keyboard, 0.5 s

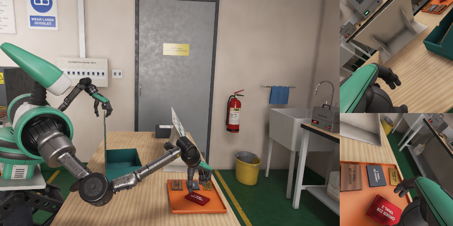R 122 483 926, 0 100 0, 64 0 77, 69, tips 15 6 125, 23 91 126, 7 88 125, -10 40 66, -21 39 59. L -399 322 1480, 0 100 -1, -100 0 5, 40, tips 16 -19 124, 23 -74 125, 6 -74 125, -10 -41 66, -22 -39 59. Base. Camera 546, 1 20 98, 100 -3 0

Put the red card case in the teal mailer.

R> d1 f24 w1 q1 z2 thumb 0 -5 0 index 0 1 0 middle 0 3 0 ring 0 0 2 little 0 0 2
